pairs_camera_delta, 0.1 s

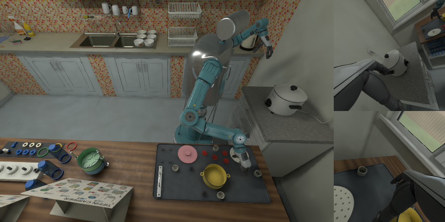R 437 327 897, 4 60 80, 33 74 -58, 71, tips 15 -12 123, 16 105 124, 6 44 74. L 759 -458 1205, 0 67 74, -56 -61 55, 96, tips 15 12 123, 21 -106 124, 4 -106 125. Base. Camera 991, 0 -67 -74

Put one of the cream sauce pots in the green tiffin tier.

R: position x=-2 y=+1 z=+0 rotation rx=+0.0 ry=+0.2 rz=-0.2 grip=+1 thumb thumb_x=+0 thumb_y=+0 thumb_z=+0 index index_x=+0 index_y=+0 index_z=+0 middle middle_x=+0 middle_y=+0 middle_z=+1 | L: position x=-2 y=+0 z=-1 rotation rx=+0.1 ry=+0.1 rz=-0.1 | base forward=+10 left=+17 turn_left=+2.2
